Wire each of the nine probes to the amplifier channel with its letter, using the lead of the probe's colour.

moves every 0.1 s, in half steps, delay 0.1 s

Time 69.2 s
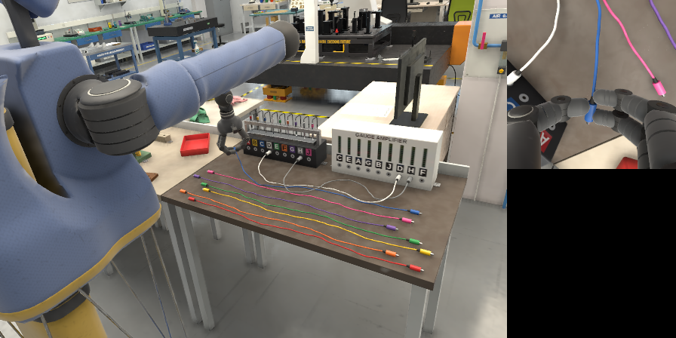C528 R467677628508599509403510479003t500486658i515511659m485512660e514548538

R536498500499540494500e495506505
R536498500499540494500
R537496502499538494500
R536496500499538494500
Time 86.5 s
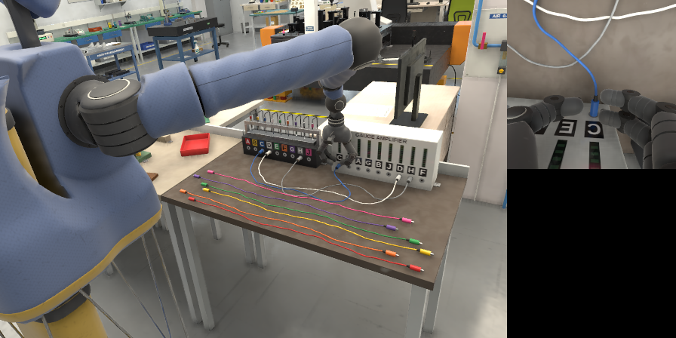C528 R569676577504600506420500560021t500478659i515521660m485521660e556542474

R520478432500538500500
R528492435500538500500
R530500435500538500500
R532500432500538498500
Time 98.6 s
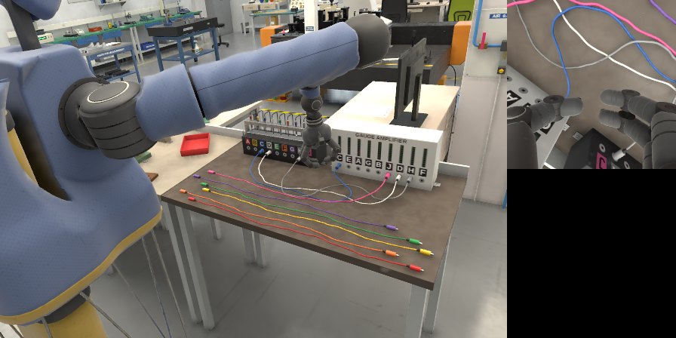C528 R545674575512599507401513494021t500478658i515521660m485521660e556542474

R389498542501474504500e484504551
R389498542503474504500e482500551
R389498544503474506500e478502556
R389498544501474506500
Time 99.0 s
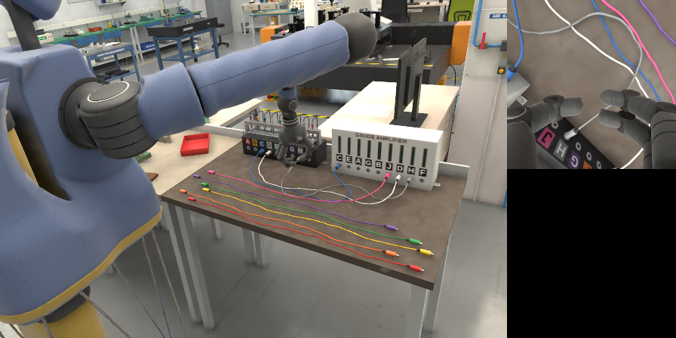C528 R522675584508599510404510475021t500478658i515521660m485521660e551541486

R391498541501474504500
R391500541501474504500
R391500541501474504500e468508566
R389500544501474504500e462506571
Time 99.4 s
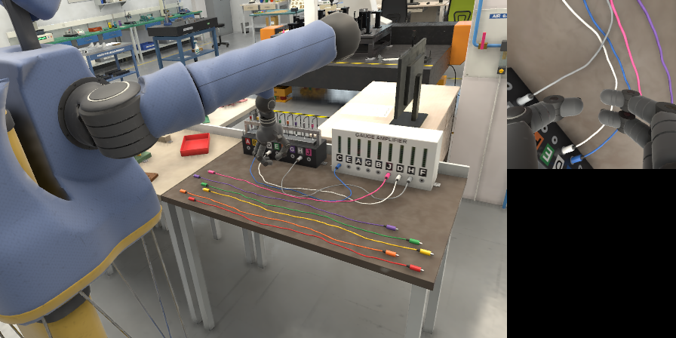C528 R502675592504599511409508460021t500478658i515521660m485521660e547542495

R389498544501474504500e459506571
R391500543499474504500e458506567
R389498544499474504500e456510568
R387498544501474504500e452510568
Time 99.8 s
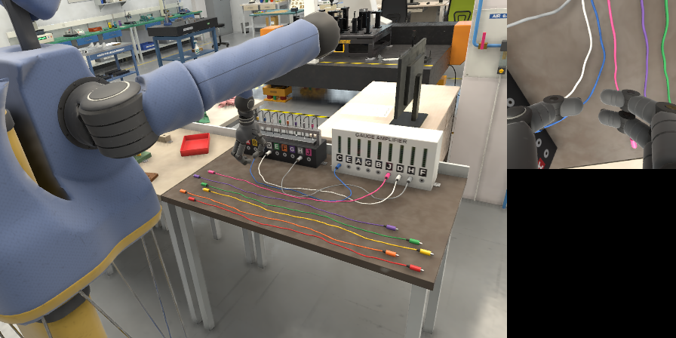C528 R476676602498599511419505441021t500478658i515521660m485521660e535543515

R387500544501474504500e444510571
R389506542499474504500e440514572
R393510541499474504500e443518566
R391516541499472504500e440522566
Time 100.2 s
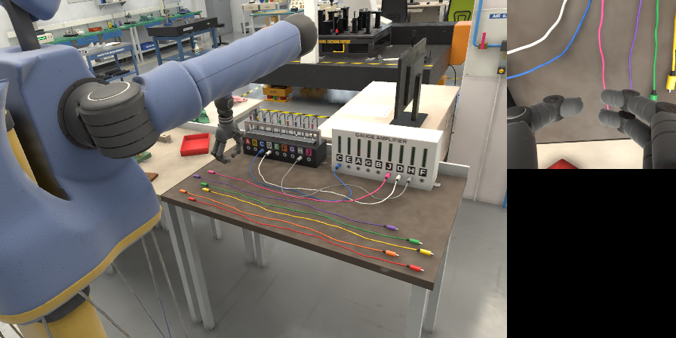C528 R453677611494599509432502426021t500478658i515521660m485521660e522544530

R397520538501474504500e435526565
R410520532500478502500
R433518523500482502500
R463510512
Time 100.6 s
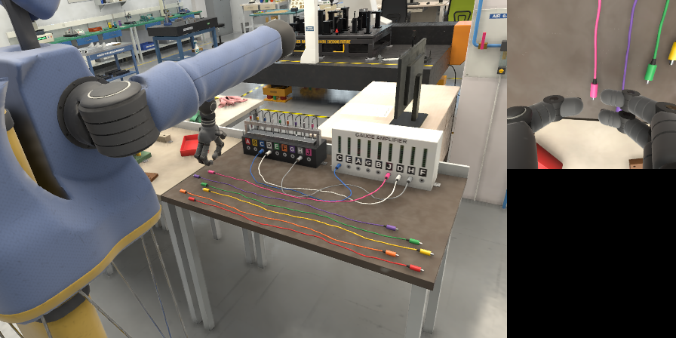C528 R434682618491599507445501416021t500478658i515521660m485521660e509548541

hold
hold
hold
R505514495500500498500t500501500i500499500m500499500
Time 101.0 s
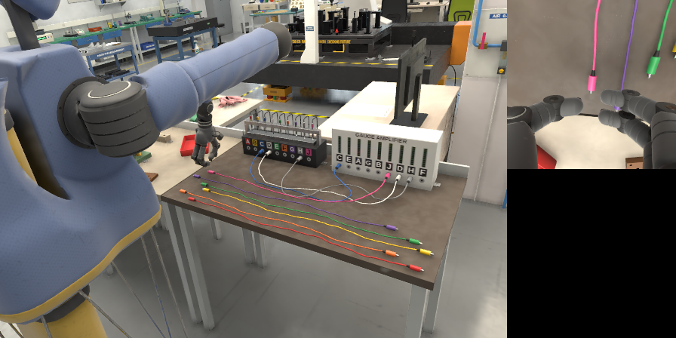C528 R433682618490599507446501416021t500478658i515521660m485521660e509549542

R511534490497500496500t500503499i500498499m500498499
R516552487497500494500t500501500i500499500m500499500
R518556485497498494500t500503499i500498499m500498499
R510546488t500500501i500499500m500499500
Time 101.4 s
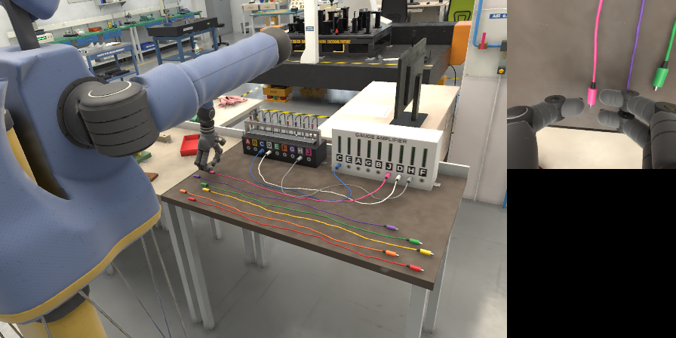C528 R437692616493600505447501415018t500479658i515519660m485519660e508554543

R503530495e495518505
R498514498
hold
Ri500501501
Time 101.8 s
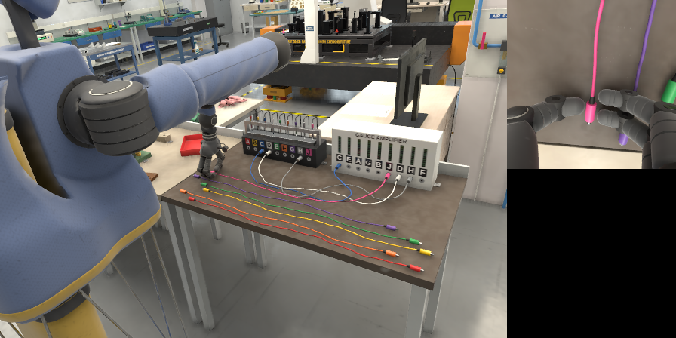C528 R437696615494600505447501415016t500480659i515518659m485519660e508556543

R498500500t500504500i500497501m500496500
Rt500505500i500496501m500495500
hold
Rt500504500i500496501m500495500
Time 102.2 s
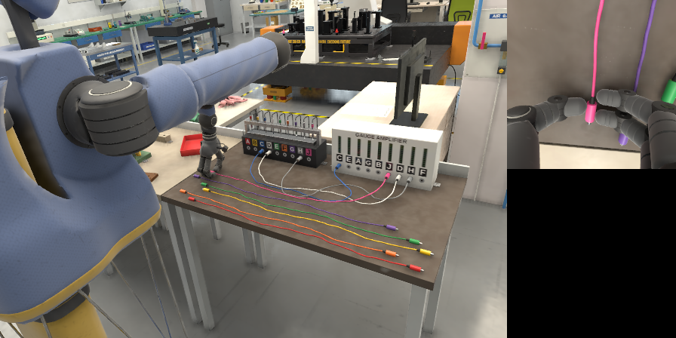C528 R437696615494600505447501415009t500483659i515514659m485515660e508556543

Rt500499500i500496501m500500501
Ri500500501m500499500
Rt500509495i500493497m500492496
Rt500519488i500487492m500484491
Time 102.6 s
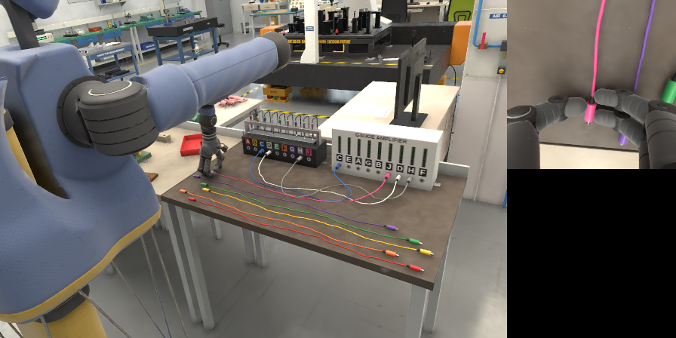C528 R437696615494600505447501415007t500483659i515512660m485514660e508556543

Rt500525482i500481488m500480487
Rt500523484m500480488
hold
hold
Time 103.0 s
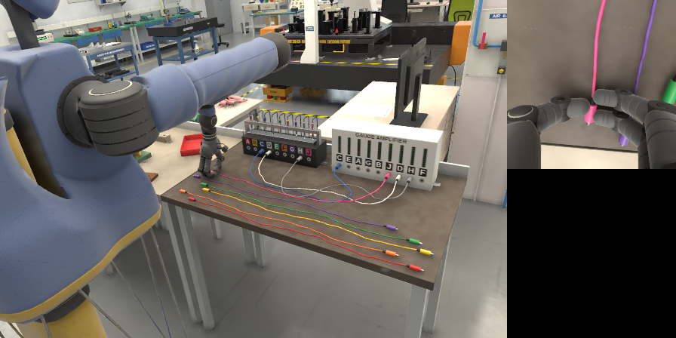C528 R437696616493600505447501415003t500486658i515511659m485513660e508556543

R498484498500502500500
R498466498498506500500
R502440498498516500500
R511424494498528502500
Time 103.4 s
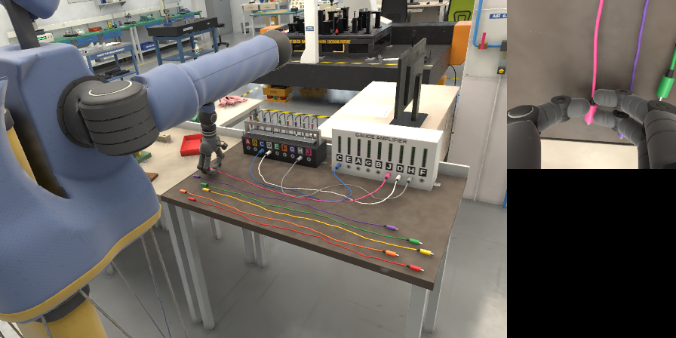C528 R438690615493600505442500418003t500487658i515511659m485513660e509553542

R533426489498534502500
R556442485496538503500e544478459
R578466480496540503500e553490449
R596486477496540503500e561504440
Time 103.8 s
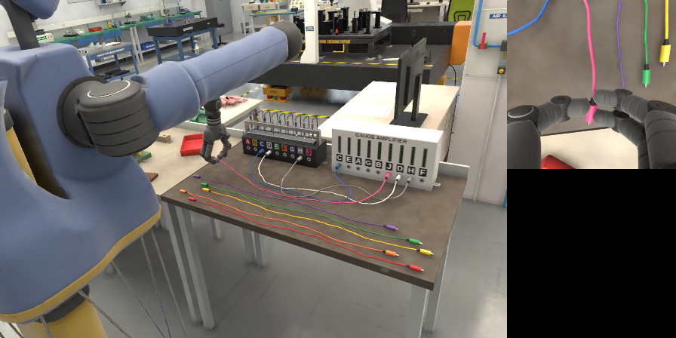C528 R449678612493600505422498437003t500487658i515511659m485513660e519547533

R605496475497540505500e564508433
R605496475499540504500
R607496473498540502500
R605496473498540502500
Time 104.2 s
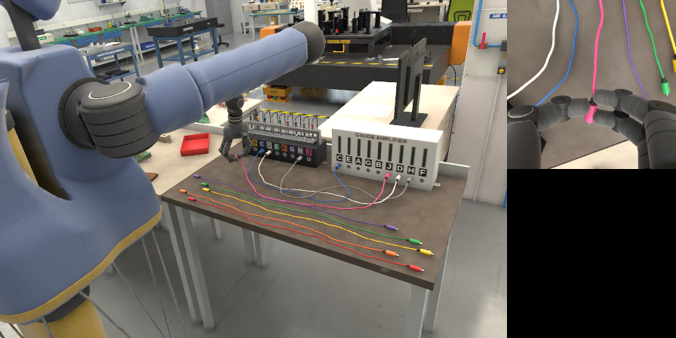C528 R472677607491599506407494462003t500487658i515511659m485513660e533549518

R607496475498540502500e548512434
R607496475499540504500e546510432
R607498475501538504500e544510430
R605498475500538502500
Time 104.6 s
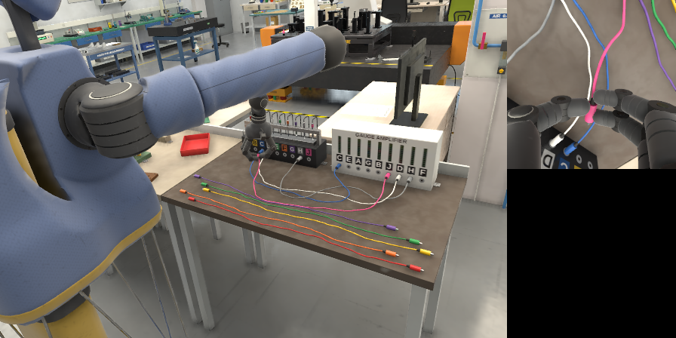C528 R495677602490599508401491491003t500487658i515511659m485513660e543551503

R607496475500540502500
R605494475500540502500
R605498475500540502500e531512438
R604502478502540502500e526514443
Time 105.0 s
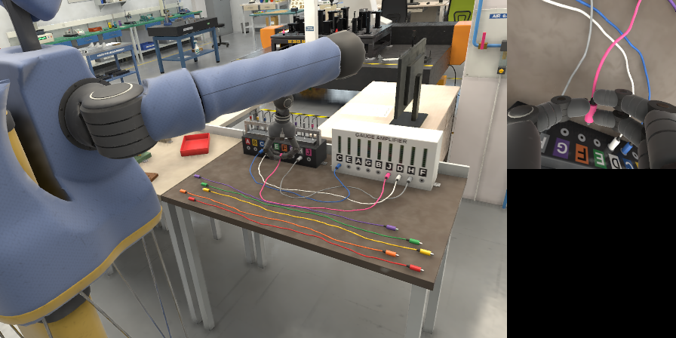C528 R519677597491599511403489520003t500487658i515511659m485513660e551553490

R592514492502538502500e518524463
R573532503502534502500e508534485
R551540516502528502500
R527546520500520500500
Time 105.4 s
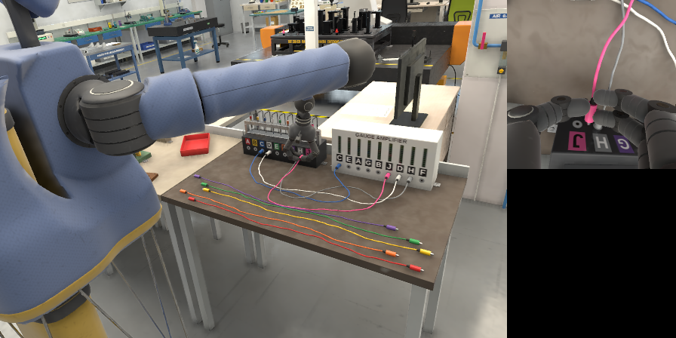C528 R536684597492599514411486544003t500487658i515511659m485513660e553559485

R509524517
hold
R498496498502500500500
hold
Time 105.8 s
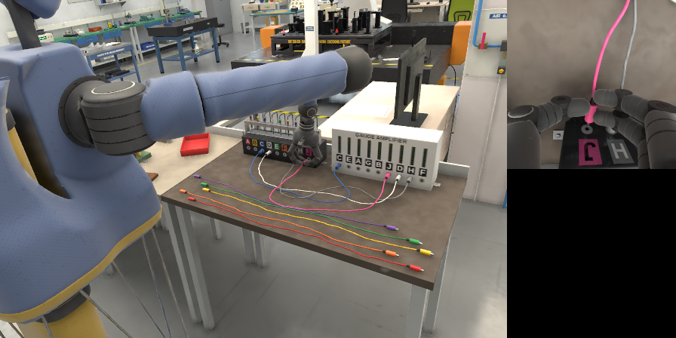C528 R537687599493599515413486548003t500487658i515511659m485513660e552561486

hold
hold
R502502510
R504506515
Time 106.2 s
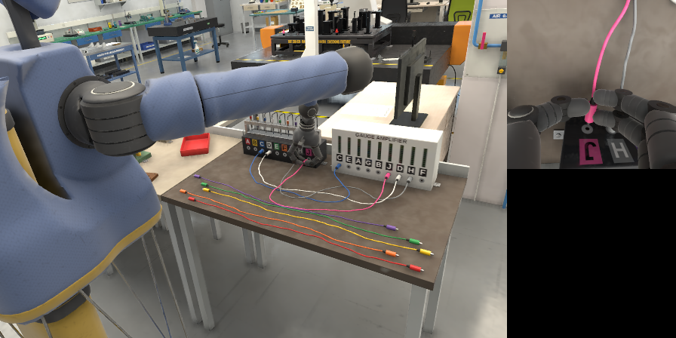C528 R538687600492599515413486547003t500487658i515511659m485513660e552562487

R506504515
R504498512
R506498511
R506498513
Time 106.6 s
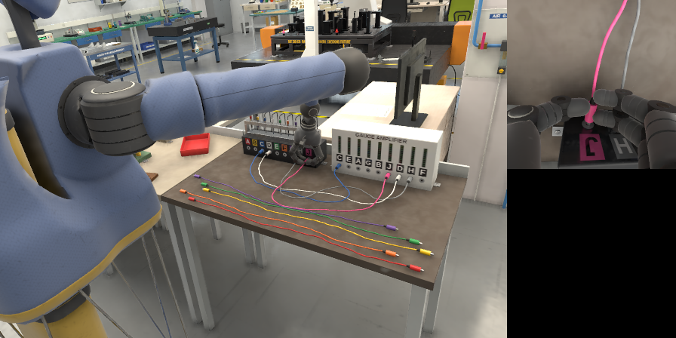C528 R539688603492599515413486547003t500487658i515511659m485513660e551562489

R509498517
R511498519
R509498519
R504498514500500498500
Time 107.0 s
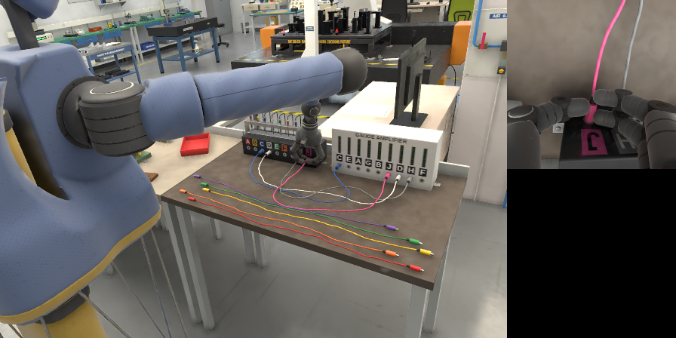C528 R540688604492599515413486547003t500486658i515511659m485512660e550563491

hold
hold
R501498504
R498498500i500481490m500480488
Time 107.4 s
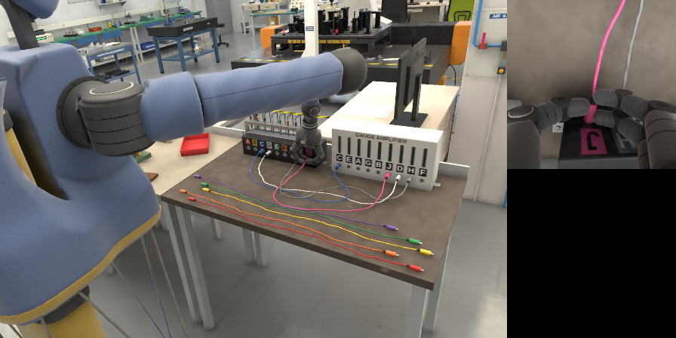C528 R540688604492598516413486547003t500487658i515511659m485513660e551563490

R496496501t500517488i500487493m500485491
R496496501t500505496i500497498m500496497
Rt500496500i500505501m500504500
Rt500495500i500506501m500505500
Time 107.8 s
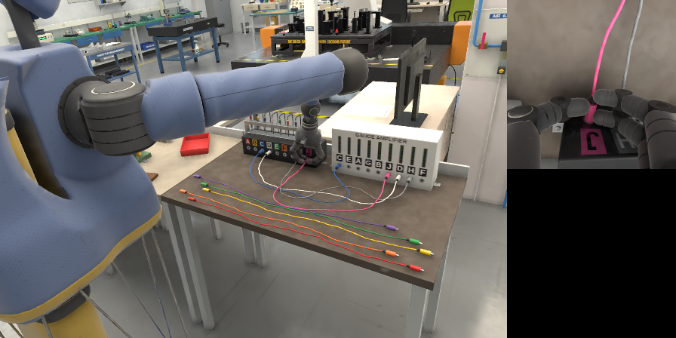C528 R540688604493599515413486547006t500485658i515512659m485513660e551563490

Rt500495501i500506502
hold
R497492496t500496500i500504500m500504500
R495474493500496500500i500504500m500505501
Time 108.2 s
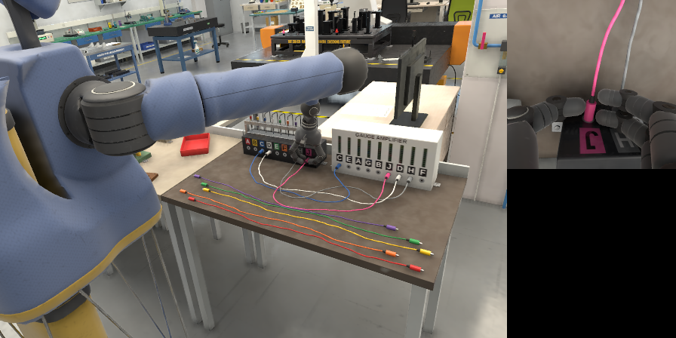C528 R540688604493599515413486547016t500480659i515518660m485518660e551562490

R486452488500492500500e505472491
R461434484500482498500t500499500m500502500e503458491
R432430480499472496500e501456494
R407450490497464496500e492466515
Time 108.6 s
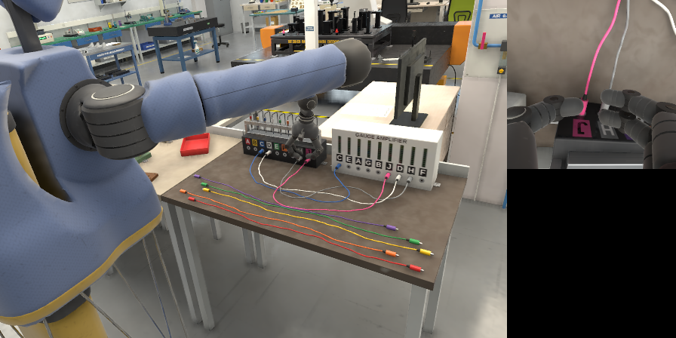C528 R533676601492599515408487536021t500478658i515521660m485521660e552554487

R393478503497460496500e482482539
R384498512497460496500e476494552
R385500514499460496500e476494550
R384500512499460496500e472496555
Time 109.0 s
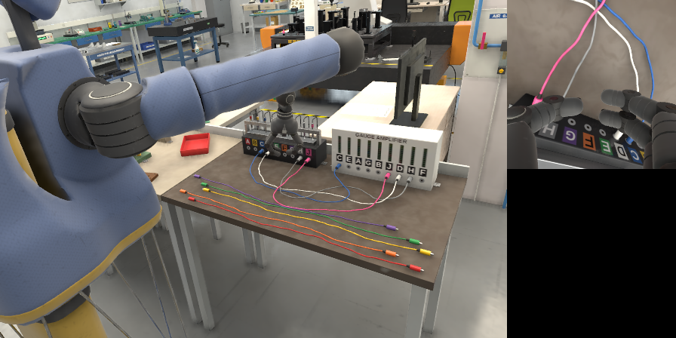C528 R510674602492599511401491508022t500477658i515521660m485521660e547550496

R386500510500460498500e470498555
R386500512500460498500e467496558
R384502512502460498500e465496558
R383498514501460496500
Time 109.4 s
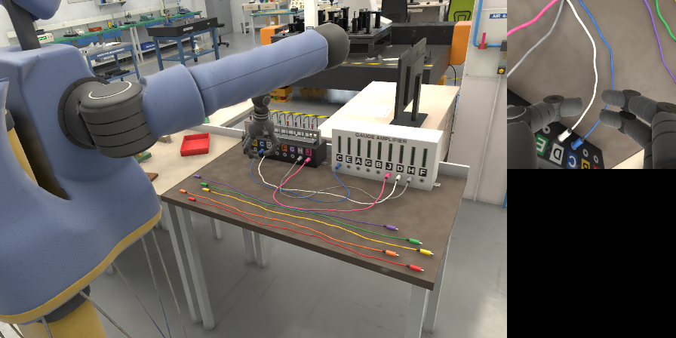C528 R487675605491599509403493479022t500477658i515521660m485521660e540548508

R385500514501460496500
R387502514502462498500
R385500514502460498500e451498562
R384500512502460498500e447494563
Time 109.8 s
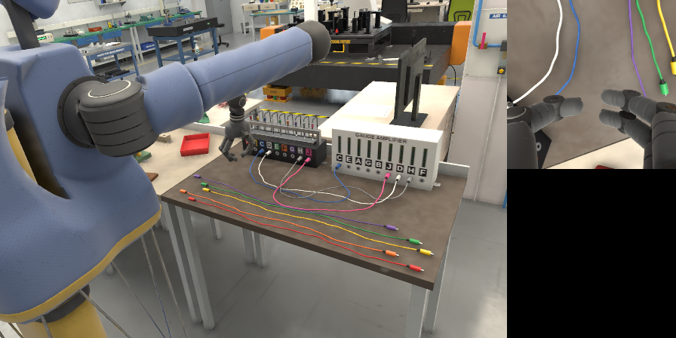C528 R463675608491599508413496451022t500477658i515521660m485521660e530547522

R384502512504460497500e445496561
R383506514504462497500e439502564
R385510514502464498500e439510562
R384516512502466500500e433516563
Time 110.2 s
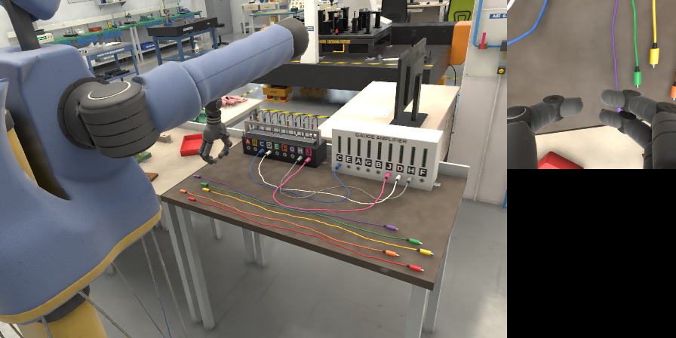C528 R439677610491599507430499429022t500477658i515521660m485521660e516547535

R388522509504468499500e436516557
R408522508504474499500
R430518505502482500500
R462508502
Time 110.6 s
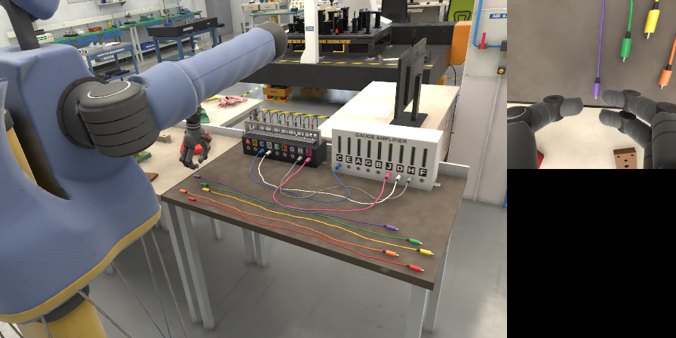C528 R419682612490599507445500416022t500477658i515521660m485521660e504549546

R484502501
hold
R498498498500498500500
hold
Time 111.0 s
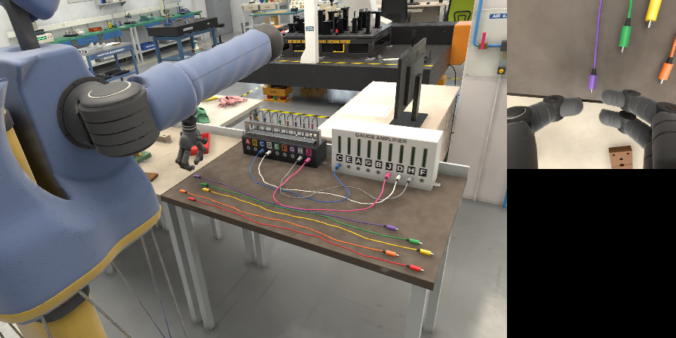C528 R417682612490599507446500416022t500477658i515521660m485521660e503550547

hold
R505516493500502498500t500501500
R514534488497502496500t500504499i500497499m500498499
R520550483497502496500t500502500i500498500m500498500
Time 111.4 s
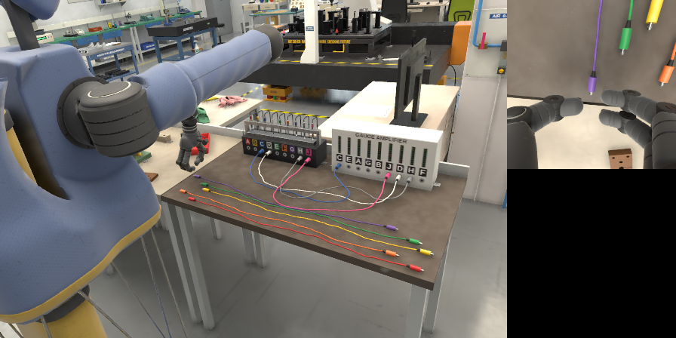C528 R419686611491599506446500416020t500479658i515521660m485521660e503552547

R520556485497502496500t500504499i500496499m500497499
R513546490499500496500t500507496i500494497m500494497e493528505
R503532495t500501500i500498500m500499500e495516505
R498514498t500497502i500501501m500501501
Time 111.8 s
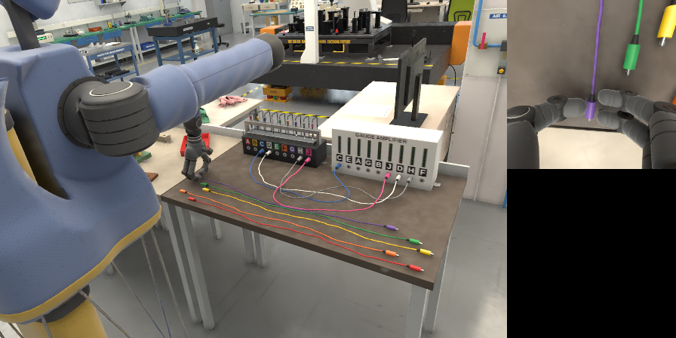C528 R422695609493600505446500416011t500484656i515516658m485517658e503557547

R496504499t500495503i500503502
Rt500502501i500498502m500497501
Rt500505500i500497501
Rm500495500
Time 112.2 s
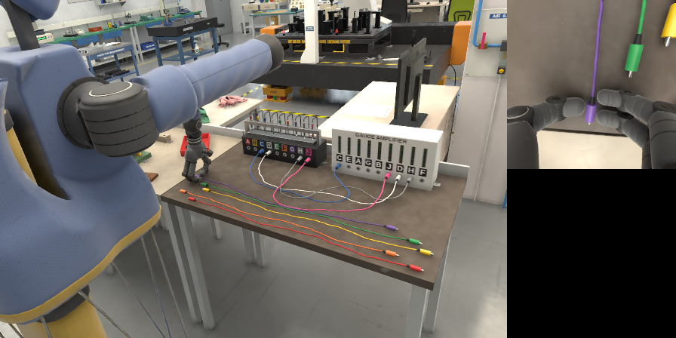C528 R422696609493600505446501416010t500483658i515515659m485516660e502558547

Rt500504500i500496501m500495500
Rt500499500i500500501m500501500
Rt500508495i500494497m500493496
Rt500517489i500487493m500485492
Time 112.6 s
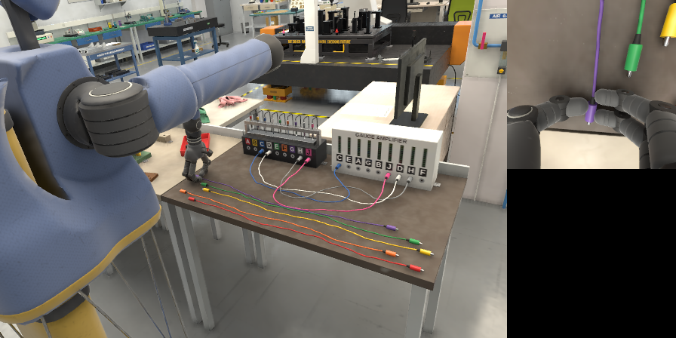C528 R422696609494600505446501416007t500484658i515513659m485515660e502558547

Rt500524483i500481489m500479488
Rt500522485
hold
hold
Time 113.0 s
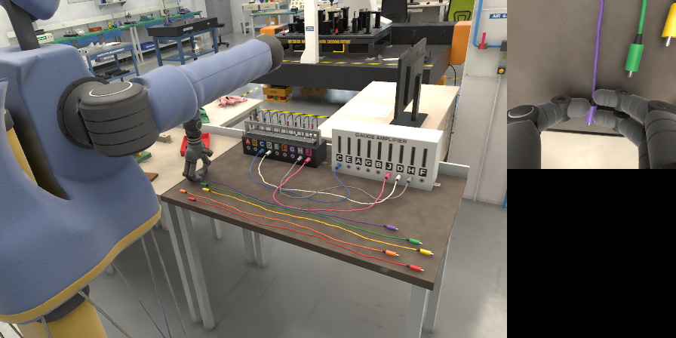C528 R422696609493600505446501416003t500487658i515511658m485513659e502558547

R498484498500502500500t500522484i500482490
R498468498500506500500
R504442499502516498500
R512424498502526498500
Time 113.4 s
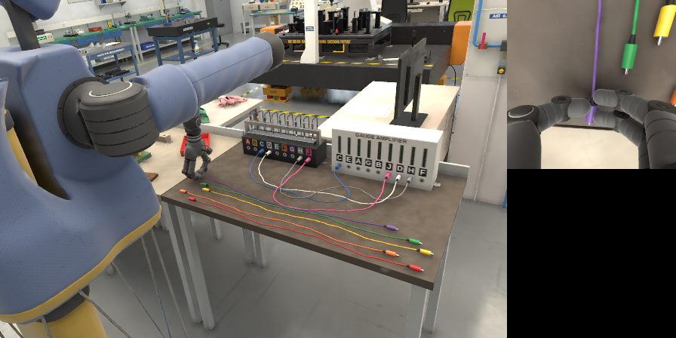C528 R423690609494600506441501419003t500487658i515511659m485513659e504554546

R532426495502534498500
R552442496501540496500e530466473
R578466496501540496500e539478466
R593484498501540496500e548490458
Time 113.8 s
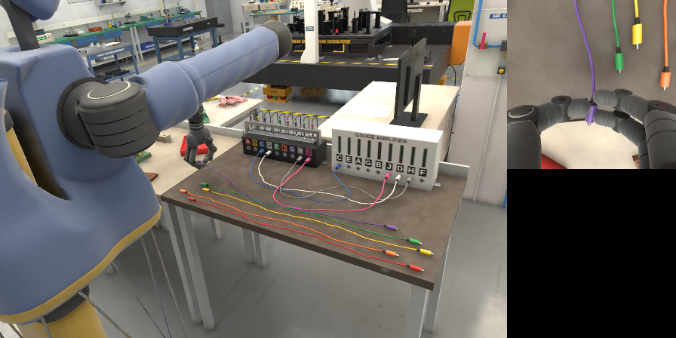C528 R431678608498600509424504435003t500487658i515511659m485513659e509548542

R604496494501540496500
R606498493501540494500
R605496496501540494500
R605496496501540494500
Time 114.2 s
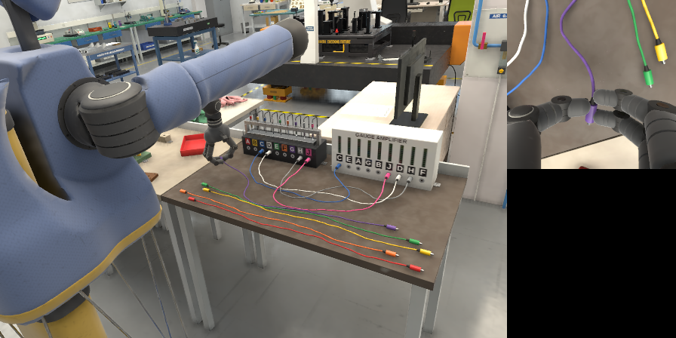C528 R456677607504599510407508464003t500487658i515511659m485513659e522547530

R607498495501540494500e538500460
R605498496501540494500e529498467
R605496496501540494500e526500470
R605496496499540494500
